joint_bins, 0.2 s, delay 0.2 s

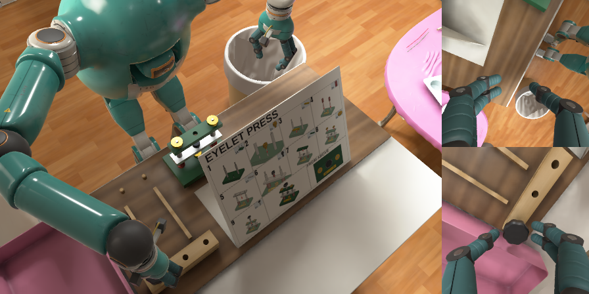R joints 122 68 -88 68 104 -89 -9, 634 -311 115, 0 0 -100, 81 58 0, 53, tips 0 -36 146, 12 35 147, -12 34 146. L joints 142 92 -83 129 -60 95 -90, 374 232 214, 0 0 -100, -93 -37 0, 46, tips 0 32 145, 12 -31 146, -12 -31 146. Torso joints 342. Base. Camera 834 -287 900, -40 31 -86, 60 80 1

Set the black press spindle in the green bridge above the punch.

128 128 128 128 128 128 128 97 128 121 129 128 131 129 128 132 129 128 128 128 128 128 128 128 93 128 128 128 128 128 128 128 128 128 128 128 128 128
